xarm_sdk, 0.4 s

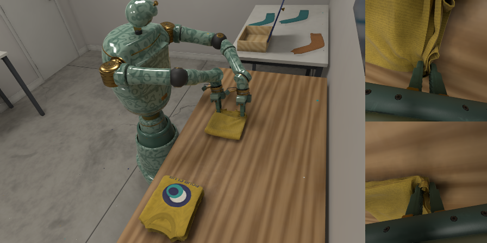R 462 93 19, 19 -22 -95, -10 96 -25, 14. L 597 113 21, 12 -23 -97, -11 96 -24, 13. Base. Camera 931 -910 947, -45 60 -66, 86 50 -13
right.set_servo_cartesian([462.5, 92.8, 19.3, -165.5, 9.5, -171.7])
right.set_gripper_position(106)
left.set_servo_cartesian([597.4, 112.8, 20.7, -165.9, 5.3, -172.2])
left.set_gripper_position(100)
base.move(0.0, 0.0, 0.0)

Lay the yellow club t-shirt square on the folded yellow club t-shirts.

right.set_servo_cartesian([463.8, 85.0, 19.2, -166.7, 9.8, -171.7])
right.set_gripper_position(52)
left.set_servo_cartesian([598.7, 105.1, 21.2, -167.0, 5.5, -172.3])
left.set_gripper_position(53)
